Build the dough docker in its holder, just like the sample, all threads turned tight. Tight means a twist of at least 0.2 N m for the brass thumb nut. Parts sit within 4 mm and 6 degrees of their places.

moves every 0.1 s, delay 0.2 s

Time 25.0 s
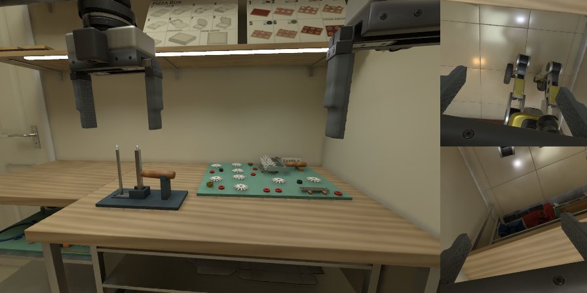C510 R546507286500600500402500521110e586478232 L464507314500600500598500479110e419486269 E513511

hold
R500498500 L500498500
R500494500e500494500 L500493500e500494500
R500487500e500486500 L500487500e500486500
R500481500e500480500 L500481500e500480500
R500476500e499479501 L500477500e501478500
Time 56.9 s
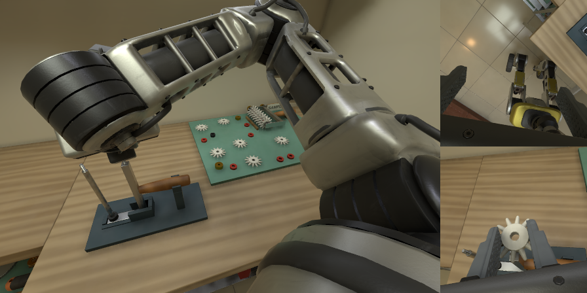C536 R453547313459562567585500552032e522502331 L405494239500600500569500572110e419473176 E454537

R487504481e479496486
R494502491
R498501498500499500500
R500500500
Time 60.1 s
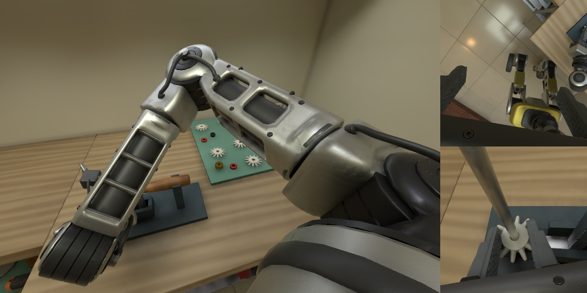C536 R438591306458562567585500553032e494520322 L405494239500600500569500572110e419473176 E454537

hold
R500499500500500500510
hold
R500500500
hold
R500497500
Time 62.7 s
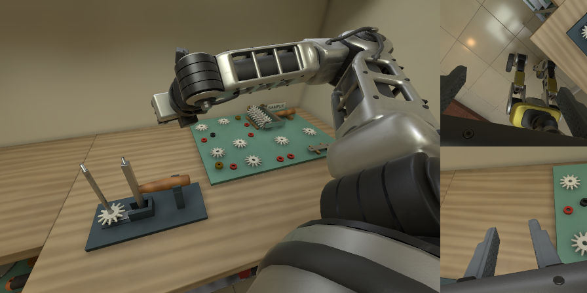C536 R475553351458562566585500553037e564515334 L405494239500600500569500572110e419473176 E454537

R546524538
R546524538
R546525538e532527469
R546525537
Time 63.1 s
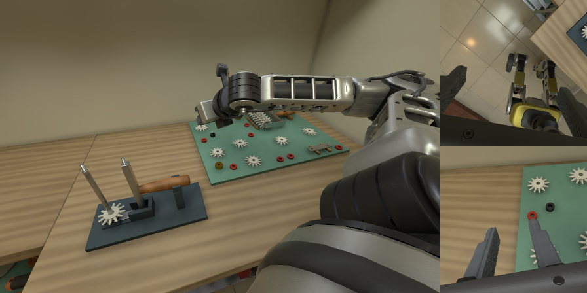C536 R494563368458562566585500553037e587531324 L405494239500600500569500572110e419473176 E454537

R545525537
R545525537500501500500
R545526536e510508485
R541523532e507507489
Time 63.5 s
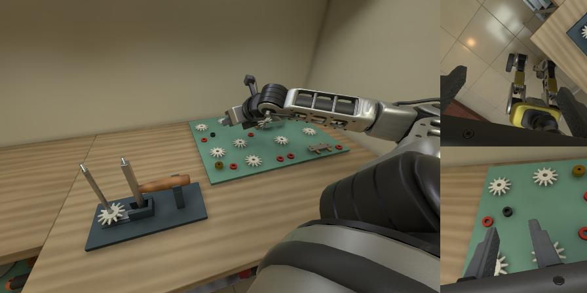C536 R513574384458562566585500553037e598540312 L405494239500600500569500572110e419473176 E454537

R534519526
R526515520
R521512516
R515508512
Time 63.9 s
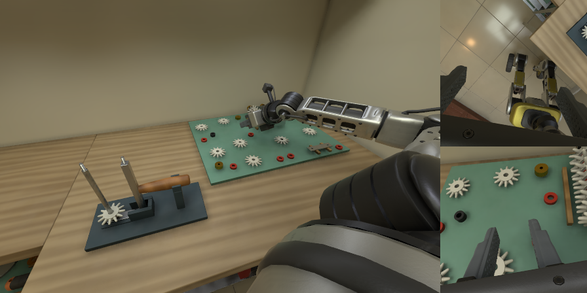C536 R529583396459562567585501553037e601542308 L405494239500600500569500572110e419473176 E454537

R507504506
R501501501
hold
hold
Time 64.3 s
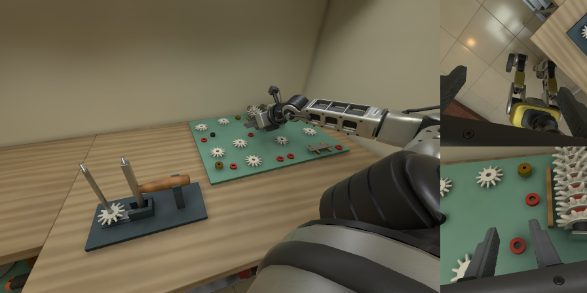C536 R534586401459562567585500553037e601541308 L405494239500600500569500572110e419473176 E454537

hold
R499504500
R499510499
R499517499
R500520499
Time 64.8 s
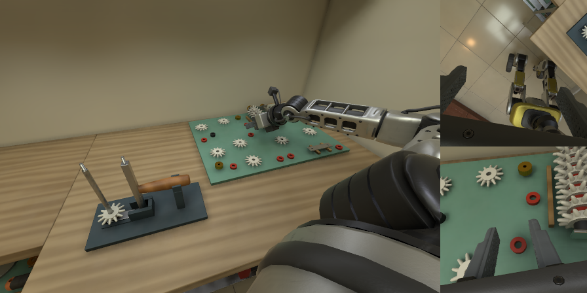C536 R534587400459562567585500552037e601541308 L405494239500600500569500572110e419473176 E454537

R500517500
R500513500
R499507500
R500503500
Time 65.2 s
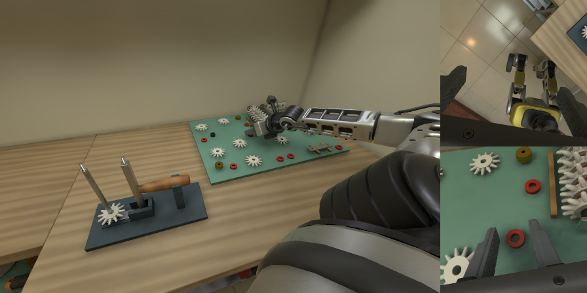C536 R534594400459562567585500552037e600540309 L405494239500600500569500572110e419473176 E454537

R500501500
hold
hold
R500500500500500500480
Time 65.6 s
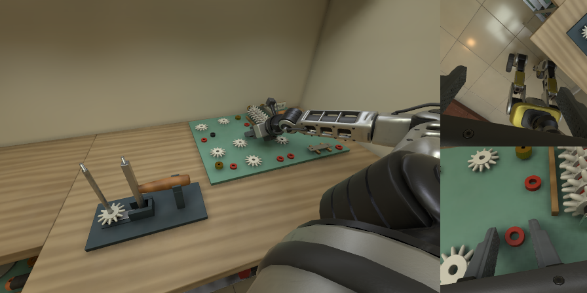C536 R534596400459562567585500552037e600540310 L405494239500600500569500572110e419473176 E454537

hold
hold
hold
hold
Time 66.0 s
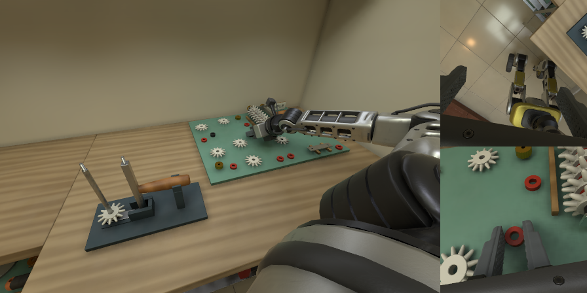C536 R534596400459562567585500552023e600540310 L405494239500600500569500572110e419473176 E454537

R500500500500500500492
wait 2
R499493499
R497485498
R490476491
R480470483
R470469474500501500500
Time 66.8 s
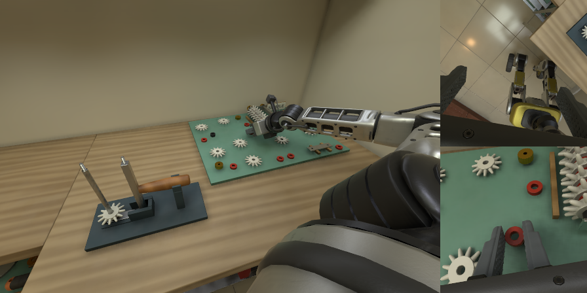C536 R533592399459562567585500552023e600540309 L405494239500600500569500572110e419473176 E454537

R461472467
R457474463500501500500
R455474461
R455473460500501500500
